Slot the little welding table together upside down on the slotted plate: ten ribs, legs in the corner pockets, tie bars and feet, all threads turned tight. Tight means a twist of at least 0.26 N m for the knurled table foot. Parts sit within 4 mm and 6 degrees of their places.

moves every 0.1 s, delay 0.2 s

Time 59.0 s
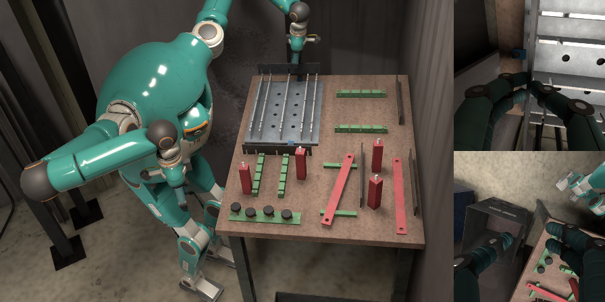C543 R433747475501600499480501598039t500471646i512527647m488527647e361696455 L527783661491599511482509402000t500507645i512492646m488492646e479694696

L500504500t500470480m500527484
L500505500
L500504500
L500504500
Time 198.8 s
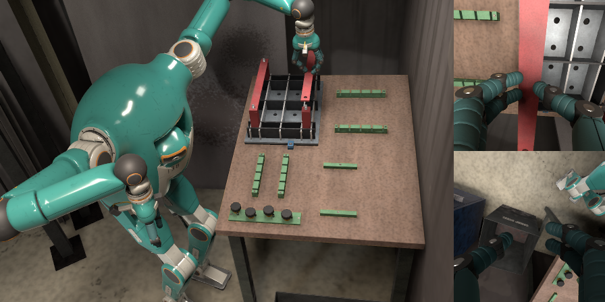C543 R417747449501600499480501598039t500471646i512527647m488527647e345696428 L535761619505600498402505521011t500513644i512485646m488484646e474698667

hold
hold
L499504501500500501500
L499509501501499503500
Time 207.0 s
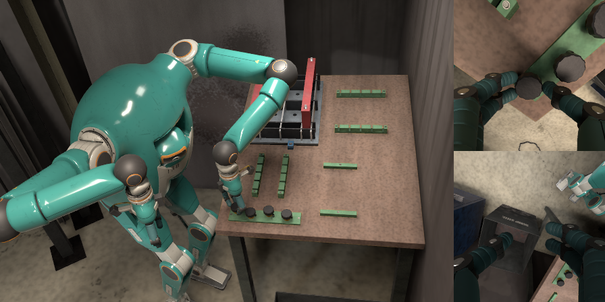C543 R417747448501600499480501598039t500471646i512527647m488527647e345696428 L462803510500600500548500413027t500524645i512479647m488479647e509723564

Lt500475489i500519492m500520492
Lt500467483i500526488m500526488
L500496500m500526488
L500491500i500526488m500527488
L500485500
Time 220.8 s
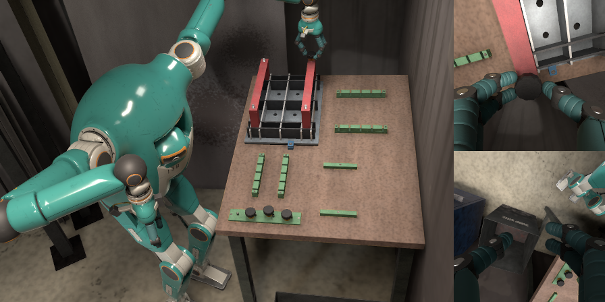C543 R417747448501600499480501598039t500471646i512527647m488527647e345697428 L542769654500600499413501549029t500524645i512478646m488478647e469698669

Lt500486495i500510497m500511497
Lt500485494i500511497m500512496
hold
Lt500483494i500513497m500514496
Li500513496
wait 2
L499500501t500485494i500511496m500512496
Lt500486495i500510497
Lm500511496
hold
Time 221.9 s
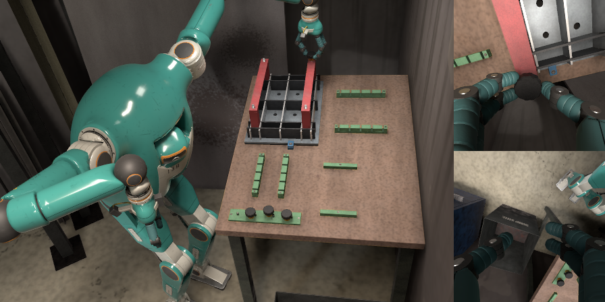C543 R417747448501600499480501598039t500471646i512527647m488527647e345697428 L542769654500600499413501549024t500521645i512480646m488479646e469698669

hold
L500500500500523500500
L500500500500546500500
L501500500500555500500
L501500500500556500500e500503501
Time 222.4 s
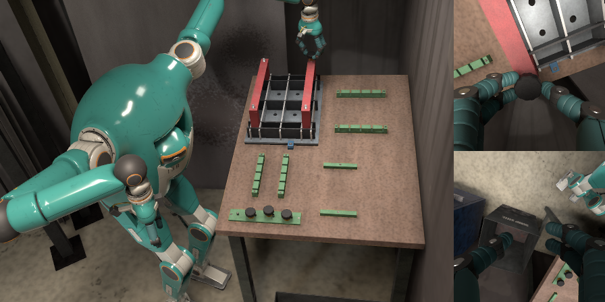C543 R417747448501600499480501598039t500471646i512527647m488527647e345697428 L541769654500600499420501560025t500521645i512480646m488479646e469698669

L501500500500556500500t500485494i500511496m500512496
L500500500500556500500
L500500499501556500500
L500500499501555500500e501503501
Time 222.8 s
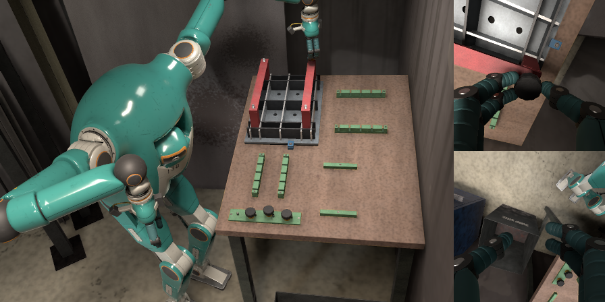C543 R417747448501600499480501598039t500471646i512527647m488527647e345697428 L542769654501600499501501600025t500521645i512480646m488480646e469699669

L500500499500555501500t500484494i500512496m500513496
L500500500500556501500t500483494
L500500500500556500500
L500500499500556500500e499503501
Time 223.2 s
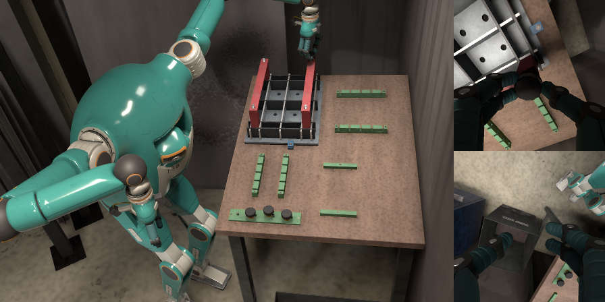C543 R417747448501600499480501598039t500471646i512527647m488527647e345696428 L542769654500600499575500567024t500521645i512480646m488480646e469699669

L499500499500556500500
L500500499500555501500
L500500500500555501500
L500500500500556500500e499503501
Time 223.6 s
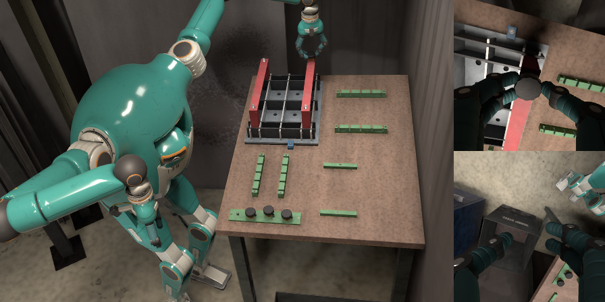C543 R417747448501600499480501598039t500471646i512527647m488527647e345697428 L542769653501600499599499489024t500521645i512480646m488480646e469700670

L499500500500556500500t500484494i500511496m500512496
L499500500500556500500
L499500500500555501500
L499500500500556501500e500503501
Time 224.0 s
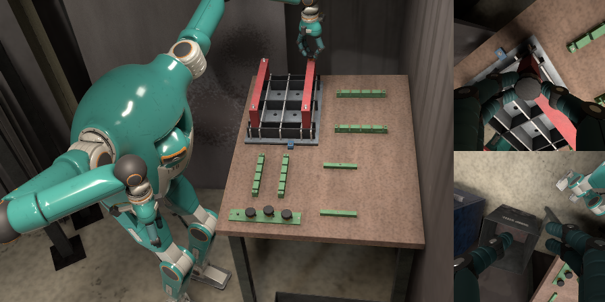C543 R417747448501600499480501598039t500471646i512527647m488527647e345697428 L542769653501600499566499425024t500521645i512480646m488479646e469701670

L499500500500556500500
L499500501500556500500
L500500501500555500500
L500500501500556501500e500503501
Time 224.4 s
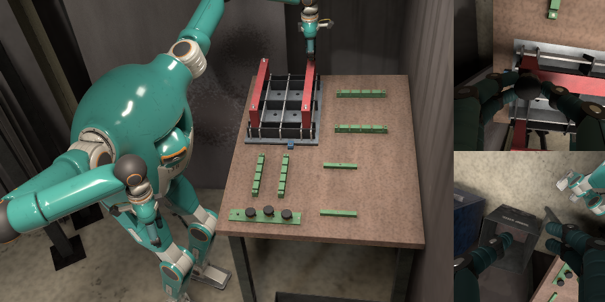C543 R417747448501600499480501598039t500471646i512527647m488527647e345697428 L541769653501600499479499402024t500521645i512480646m488479646e469701670

L500500501500556501500
L500500501500556500500t500488496i500509498m500510497
L500500500500556500500t500496499i500503499m500503499
L500500500500552500500t500501500i500499500m500499500e500503501
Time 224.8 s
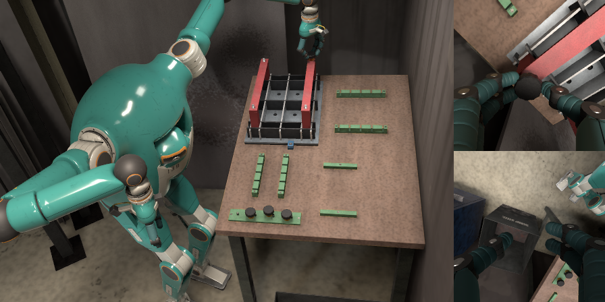C543 R417747448501600499480501598039t500471646i512527647m488527647e345696428 L541769654500600499413500450024t500521645i512480646m488480646e469702670

L500500500500531500500t500502500i500498500m500498500
L500500501500506500500t500503500i500497500m500497500
L500500500500478500500t500503500m500497500
L500500499500456500500i500498500
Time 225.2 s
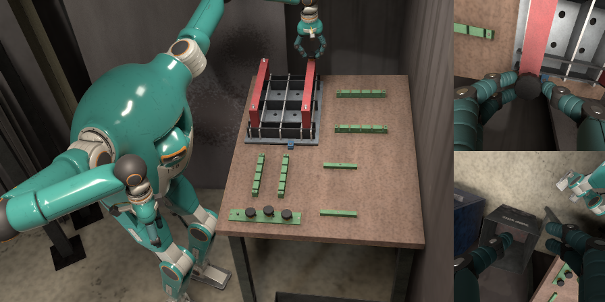C543 R417747448501600499480501598039t500471646i512527647m488527647e345696428 L541769654501600499400501506029t500523645i512477646m488477646e468702670

L500500499500446500500
L500500500500445500500t500501500i500499500m500499500e500501500
L500500500500445500500t500501500i500499500m500499500
L500500500500444499500i500499500
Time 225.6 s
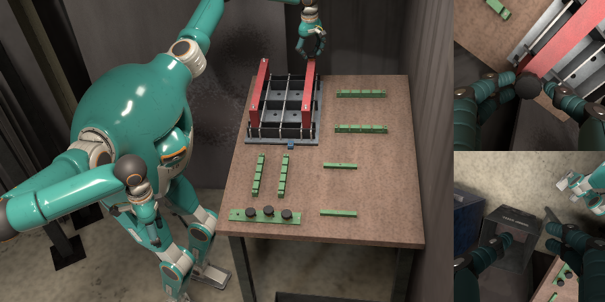C543 R417747448501600499480501598039t500471646i512527647m488527647e345696428 L541769653500600499417500445034t500526645i512475646m488475646e469701670

L500500499500444499500t500501500
L500500499500445500500i500499500e500501500
L501500500500445500500
L501500500500444500500
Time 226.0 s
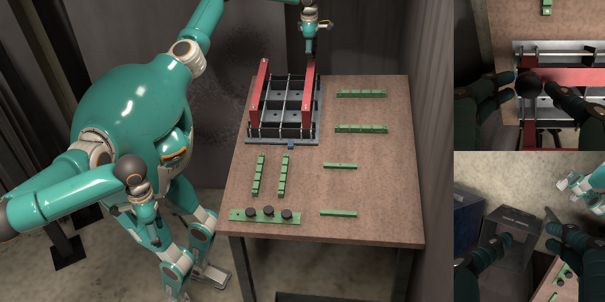C543 R417747448501600499480501598039t500471646i512527647m488527647e345696428 L541769653501600499475499403035t500527645i512474646m488474647e469701670

L500500500500445500500
L500500500500445500500
L501500500500445499500e500500500
L501500500501444499500
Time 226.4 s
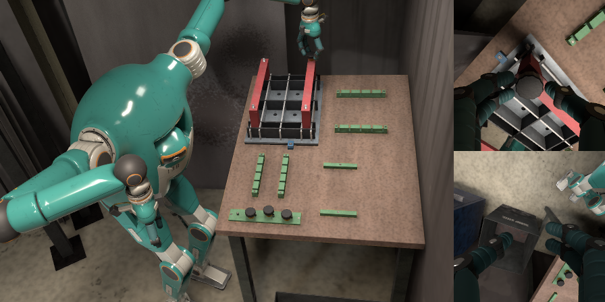C543 R417747448501600499480501598039t500471646i512527647m488527647e345697428 L542769653500600499563499422036t500527645i512474646m488474647e469700670

L500500500500444500500
L500500500500445500500e501501500
L500500501500445500500
L500500501500445499500
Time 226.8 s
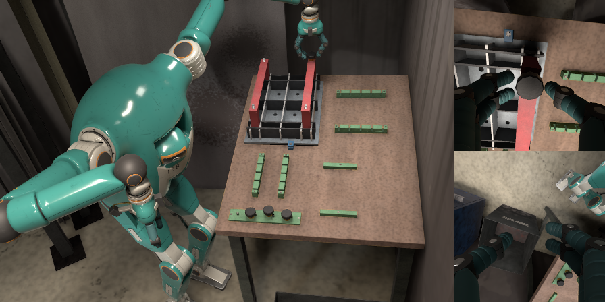C543 R417747448501600499480501598039t500471646i512527647m488527647e345697428 L542769653500600499600500495036t500527645i512474646m488474647e469700669

L500500501500444500500
L500500500500444500500
L500500500500445500500e500501500
L500500500500445500500
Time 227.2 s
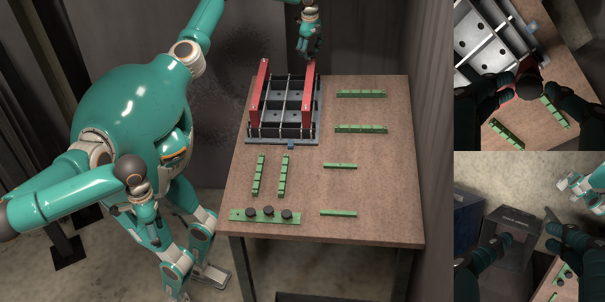C543 R417747448501600499480501598039t500471646i512527647m488527647e345697428 L542769654500600499571500571036t500527645i512474646m488474647e469699669

L500500501500445499500
L499500500500445499500
L499500500500445500500e499501501
L500500500500444500500
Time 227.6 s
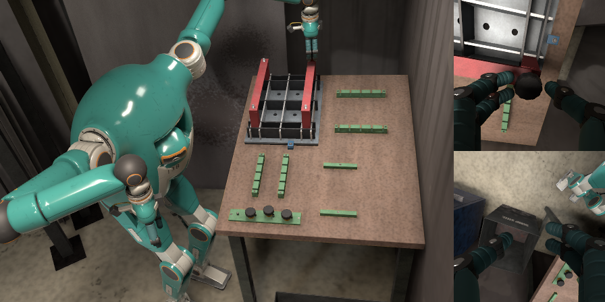C543 R417747448501600499480501598039t500471646i512527647m488527647e345697428 L542769654501600499496501600036t500527645i512474646m488474647e469699669

L500500500500444500500
L499500500500449500500
L500499499500468499500
L500500500
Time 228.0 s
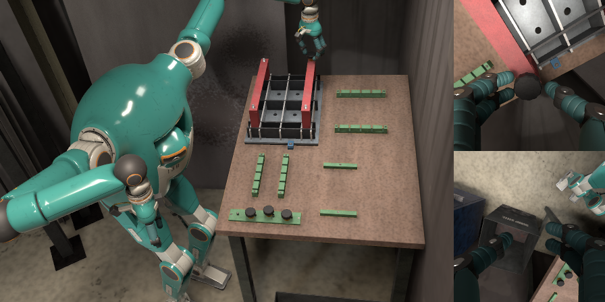C543 R417747448501600499480501598039t500471646i512527647m488527647e345697428 L542769654500600499423501564036t500527645i512474646m488474647e469698669

L500500501500498500500
Lt500496500i500504500m500504500
Lt500495500m500505500
Li500504500m500505500
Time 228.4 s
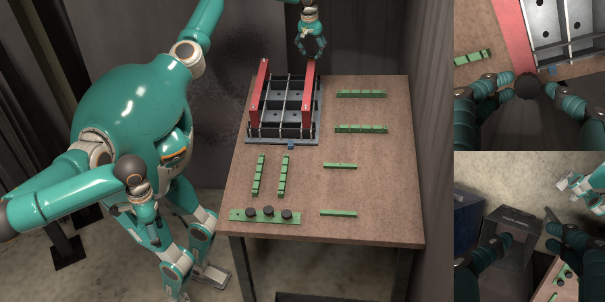C543 R417747448501600499480501598039t500471646i512527647m488527647e345697428 L541769654501600499412501548036t500527645i512474646m488474647e469698669

Li500502500m500502500
Lt500488496i500509497m500509497
Lt500477490i500517494m500517493
Lt500475488i500520493m500521492
Lt500477489i500518493m500519493
Lt500477490i500519493m500520493
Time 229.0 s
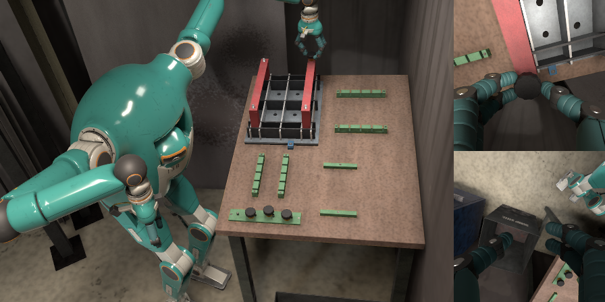C543 R417747448501600499480501598039t500471646i512527647m488527647e345697428 L541769654501600499413501548025t500521645i512478646m488479646e469698669

Li500518494m500519494
Lt500478491
L500500500500504500500t500479491m500518494
L500500500500523500500i500517494
L500500500500544501500t500480492i500516495m500517494e501504501
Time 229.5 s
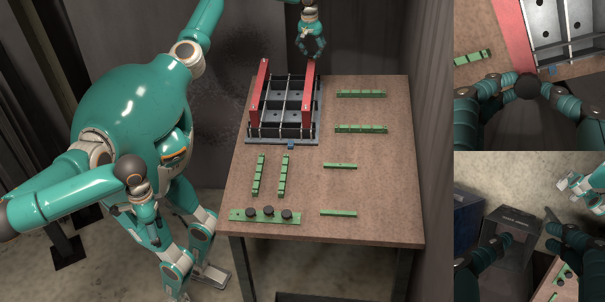C543 R417747448501600499480501598039t500471646i512527647m488527647e345697428 L542769654501600499413501549024t500520644i512479646m488480646e469698669

L500500500500554501500t500481492m500516494
L501500499500556500500i500515495
L500500499500555500500t500481493m500515495
L500500499500556501500t500482493
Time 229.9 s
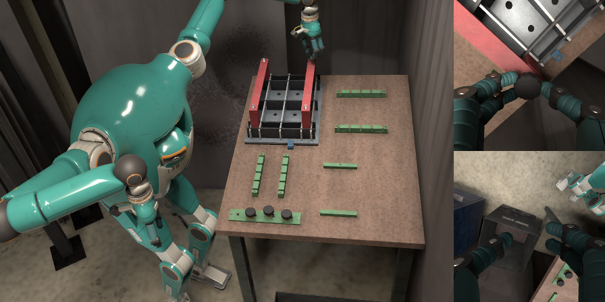C543 R417747448501600499480501598039t500471646i512527647m488527647e345697428 L542769654501600499451501587024t500521644i512479646m488480646e469699669

L500500500500556501500i500514495e501504501
L500500500500555500500
L500500499500555500500
L500500499501556500500
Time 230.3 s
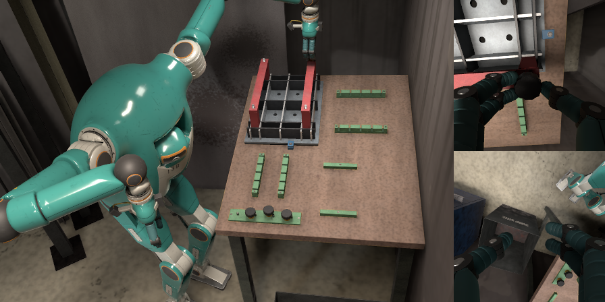C543 R417747448501600499480501598039t500471646i512527647m488527647e345696428 L542769654500600499541501591024t500521645i512479646m488480646e469699669

L500500499500556500500e500503501
L500500500500555501500
L500500500500555501500
L499500500500556500500
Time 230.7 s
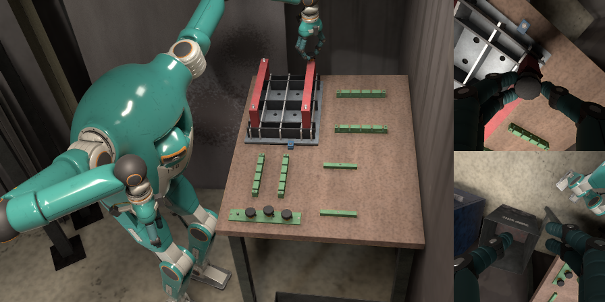C543 R417747448501600499480501598039t500471646i512527647m488527647e345696428 L542769653501600499595500530024t500521645i512479646m488480646e469700669

L499500499500556500500e498502501
L499500500500556500500
L500500500500556500500
L499500500500556500500e499502501
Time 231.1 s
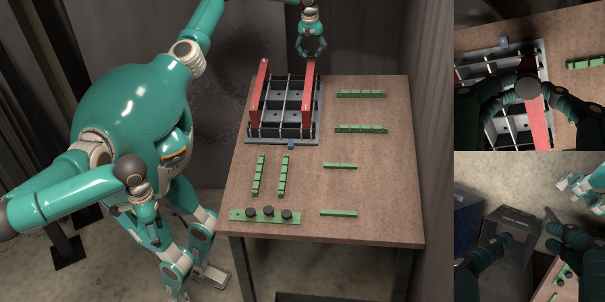C543 R417747448501600499480501598039t500471646i512527647m488527647e345697428 L542769653501600499586499450024t500521645i512479646m488480646e469700669

L499500500500555501500
L499500501500555501500
L500500501500556500500
L500500501500556500500e499504502
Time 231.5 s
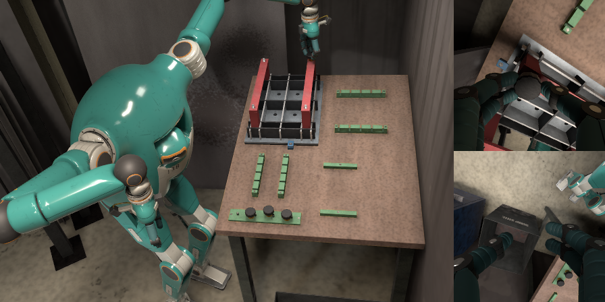C543 R417747448501600499480501598039t500471646i512527647m488527647e345697428 L541769653500600499531499405024t500521645i512479646m488480646e469701670

L500500500500556500500
L500500501500555500500
L499500501500555500500
L500500501500556500500t500487495i500510497m500511496e500503501
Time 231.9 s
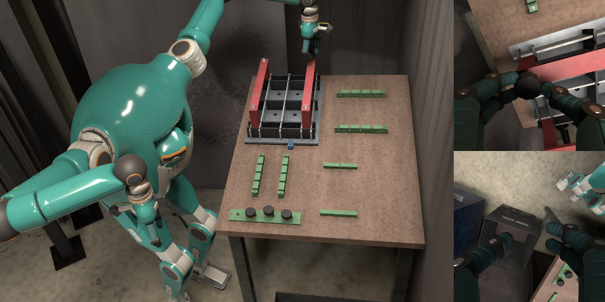C543 R417747448501600499480501598039t500471646i512527647m488527647e345696428 L542769653501600499441500419024t500521645i512479646m488480646e469702670

L500500500500556501500t500496499i500504499m500504499
L500500500500552501500t500501500i500499500m500499500
L500500500500531500500t500502500i500498500m500498500
L500500500500506500500t500503500i500497500m500497500
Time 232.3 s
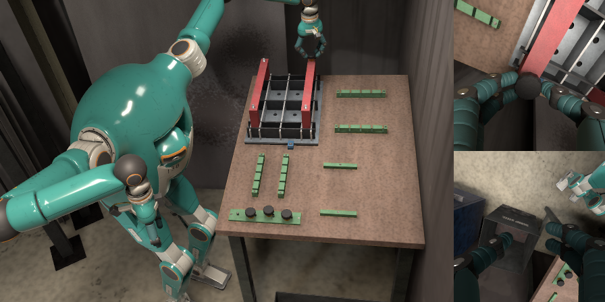C543 R417747448501600499480501598039t500471646i512527647m488527647e345696428 L541769654500600499401500489026t500522645i512479646m488479646e469702670

L500500500500478500500m500497500
L500500499500456500500i500498500e500501500
L500500499500446499500i500499500m500498500
L500500500500445499500t500501500i500499500
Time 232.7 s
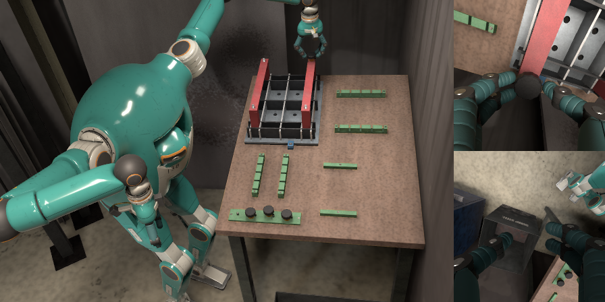C543 R417747448501600499480501598039t500471646i512527647m488527647e345696428 L541769654500600499401500483032t500525645i512476646m488476646e469701670

L500500500500444500500t500502500
L500500500500444500500m500499500e501501500
L500500499500445500500i500499500
L500500500500445500500
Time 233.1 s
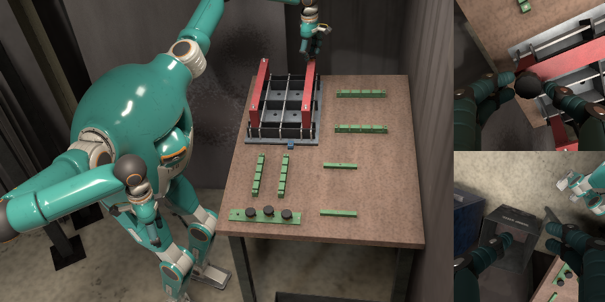C543 R417747448501600499480501598039t500471646i512527647m488527647e345697428 L541769653500600499446499416035t500526645i512475646m488475646e469701670

L500500500500445500500
L501500500501445499500e500500500
L501500499501445499500
L501500500500444500500
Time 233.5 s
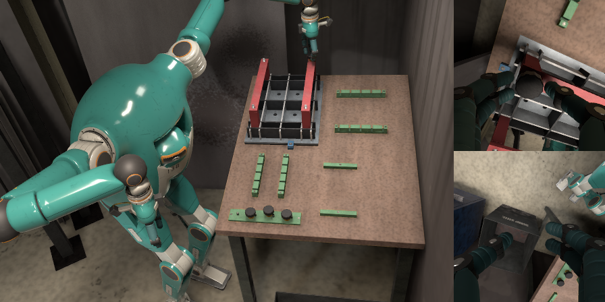C543 R417747448501600499480501598039t500471646i512527647m488527647e345696428 L541769653500600499526499403036t500527645i512474646m488474646e469700670

L500500500499444500500
L500500500500444499500e500501500
L500500500500445500500
L500500500500445500500
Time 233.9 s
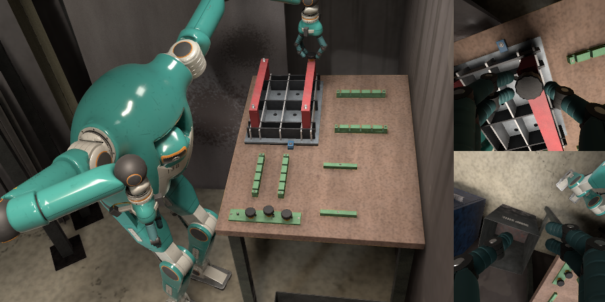C543 R417747448501600499480501598039t500471646i512527647m488527647e345696428 L542769653500600499584499446036t500527645i512474646m488474646e469700669

L500500501500445500500
L500500501500445499500e501499500
L500500501500445499500
L500500500500444500500
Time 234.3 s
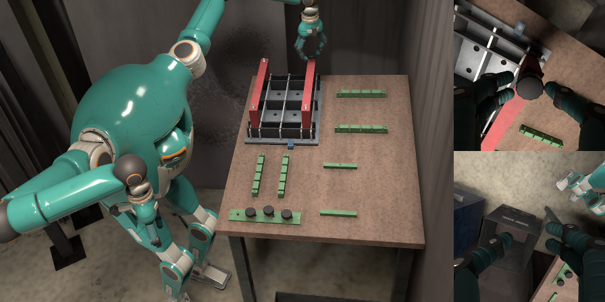C543 R417747448501600499480501598039t500471646i512527647m488527647e345697428 L542769653500600499597500526036t500527645i512474646m488474646e469699669

L500500500500445500500e501501500
L500500500500445500500
L500500501500444500500
L499500501500445500500
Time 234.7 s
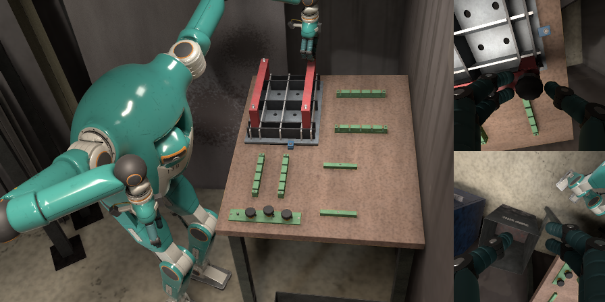C543 R417747448501600499480501598039t500471646i512527647m488527647e345697428 L542769653501600499536501593036t500527645i512474646m488474646e469699669

L500500499500445499500e499502501
L500500499500445500500
L500500500500445500500
L499500501500448500500
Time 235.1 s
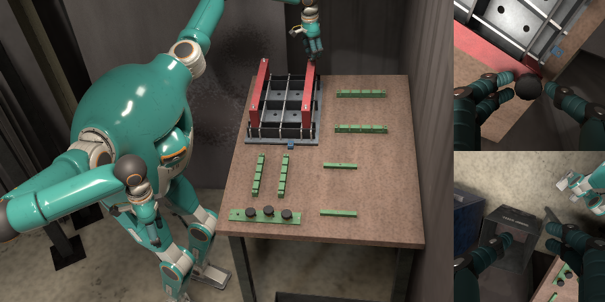C543 R417747448501600499480501598039t500471646i512527647m488527647e345697428 L542769654501600499455501590036t500527645i512474646m488474646e469699669

L499500500500467500500
hold
hold
Lt500497500i500503500m500504500
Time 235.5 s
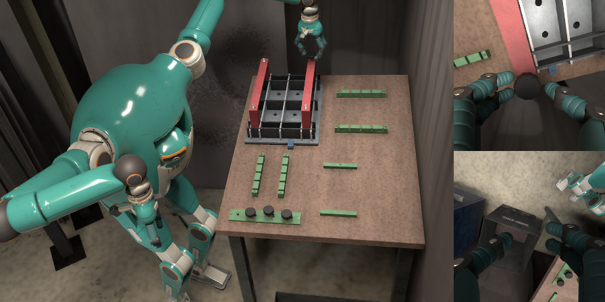C543 R417747448501600499480501598039t500471646i512527647m488527647e345697428 L541769654500600499413501549036t500527645i512474646m488474646e469698669

Lt500496500i500504500m500505500
Li500504500
Lt500496500i500504500m500505500
Lt500496500i500504500m500499500
Lt500501500i500500501m500501500
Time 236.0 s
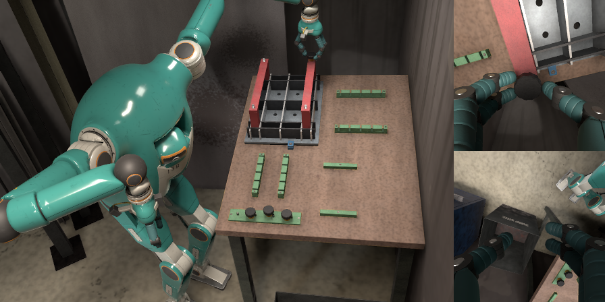C543 R417747448501600499480501598039t500471646i512527647m488527647e345697428 L541769654500600499413501549030t500524645i512476646m488477647e469698669

Lt500488496i500509497m500511497
Lt500476490i500519493m500520493
Lt500477490
Lt500476489i500519493m500520492
Lm500521492
Lt500476489i500520493
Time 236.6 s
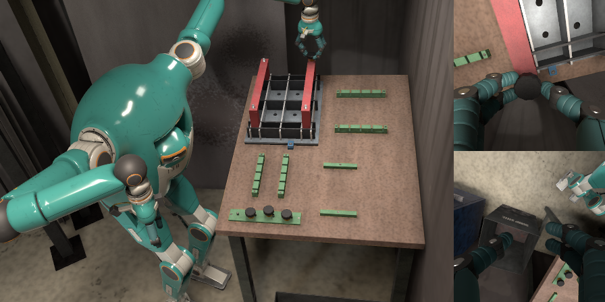C543 R417747448501600499480501598039t500471646i512527647m488527647e345697428 L541769654500600499413501549024t500521645i512479646m488479646e469698669

Lt500475489m500522492
L500500500500503500500t500474488i500521492m500522491
L500500500500522500500m500523491
L500500500500543500500t500473487
L500500500500552500500i500522491e500503501
L500500500500554500500t500472486m500524490
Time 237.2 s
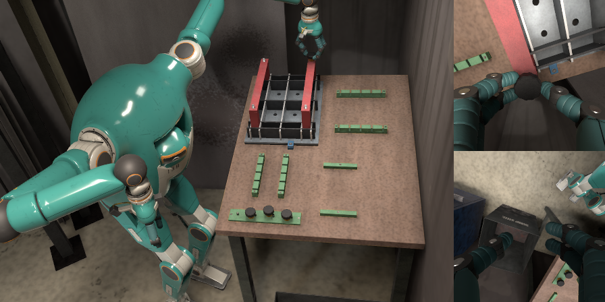C543 R417747448501600499480501598039t500471646i512527647m488527647e345697428 L542769654500600499421501561024t500521645i512480646m488480646e469698669

L501500500500555501500t500471486i500523491
L500500499500555501500t500471485m500525489
L500500499500555500500t500470485i500524490e500503501
L500500500500554500500m500526489
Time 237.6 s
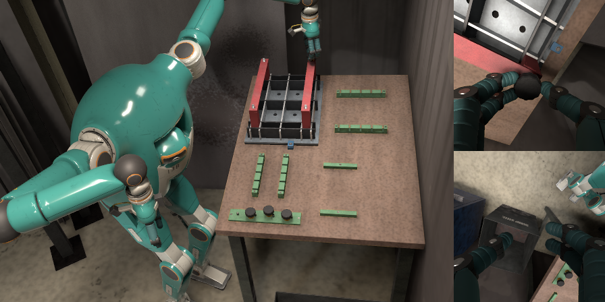C543 R417747448501600499480501598039t500471646i512527647m488527647e345697428 L542769654501600499488501599023t500520644i512480646m488480646e469699669

L500500500500555500500t500469484i500525489
L500500499500554500500m500527488
L500500499500555500500e500503501
L500500499501555500500
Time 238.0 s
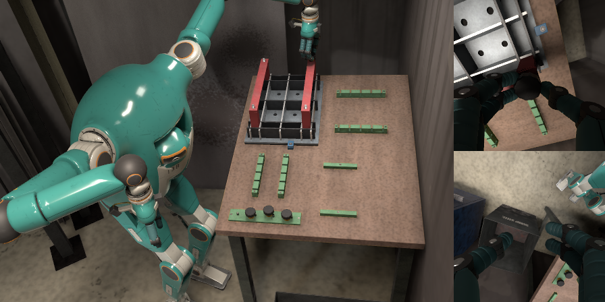C543 R417747448501600499480501598039t500471646i512527647m488527647e345697428 L542770654501600499556501583023t500520644i512480646m488480646e469699669

L500500500501555500500
L499500500500554501500
L499500499500554501500e500503501
L499500499500552500500
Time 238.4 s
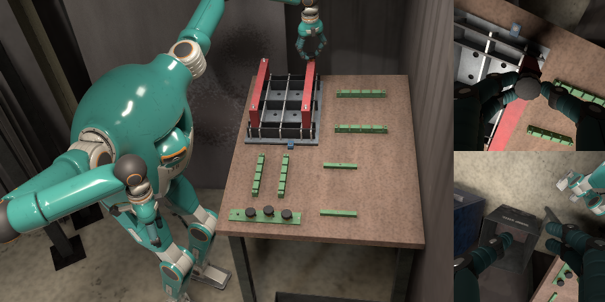C543 R417747448501600499480501598039t500471646i512527647m488527647e345697428 L542770653501600499599499515023t500520644i512480646m488480646e469700669

L500500500500542500500
L500500501500531500500
L500500500500525500500
L499500500500525501500
